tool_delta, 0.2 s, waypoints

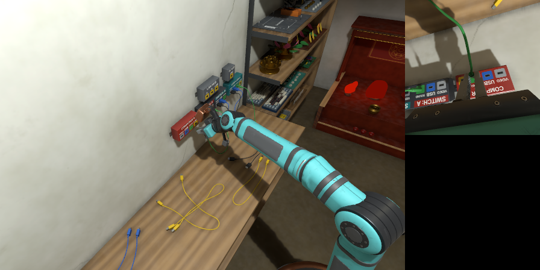R -54 774 860, -63 61 47, -60 0 -80, 11. Camera 1037, -4 68 73, 100 6 0

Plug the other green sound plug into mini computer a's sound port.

R495500504500500500489
